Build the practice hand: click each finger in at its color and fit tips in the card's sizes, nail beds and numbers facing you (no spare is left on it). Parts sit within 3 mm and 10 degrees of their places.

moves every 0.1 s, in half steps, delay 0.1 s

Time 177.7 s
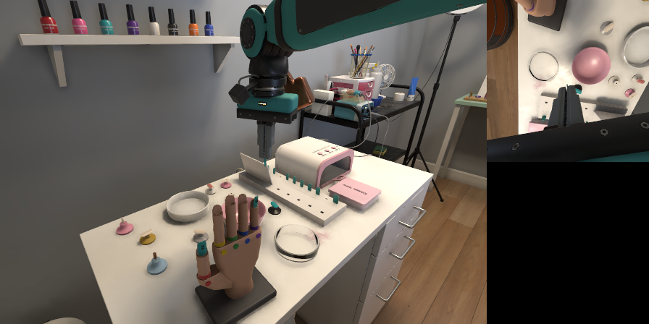C525 R511554370500600500412500547001

R471468396498544500500
R471468396498544502500
R473472396498544502500
R474478401500538500500
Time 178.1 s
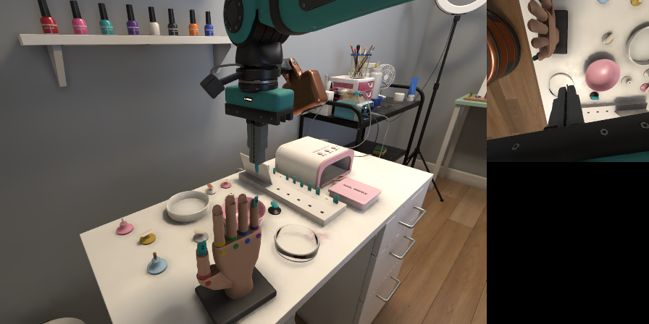C525 R505548352500600500428500569001

R478484410500532500500
R483494433500520500500
R489502457
R494504478
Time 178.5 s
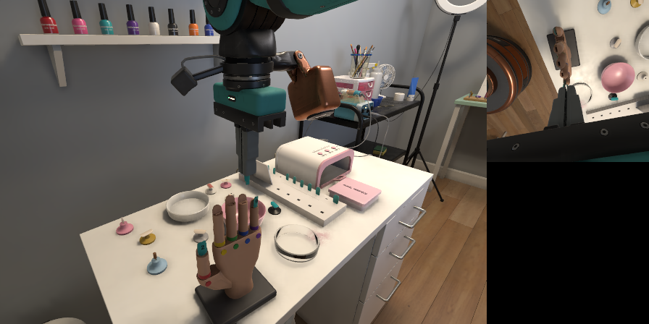C525 R501546336500600501444499583001

hold
hold
hold
hold
hold
